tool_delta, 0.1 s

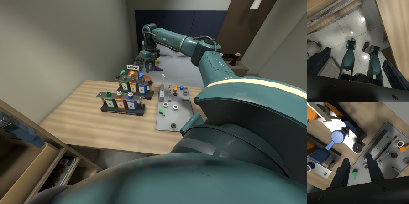R -20 319 612, -2 100 0, 75 2 66, 35. L -295 217 55, 0 100 0, 71 0 71, 110. Base. Head -45 45. Camera 548, 0 71 71, 100 0 0

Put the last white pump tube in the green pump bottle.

R495556504499500516500 L500500500 B500500500 E501500
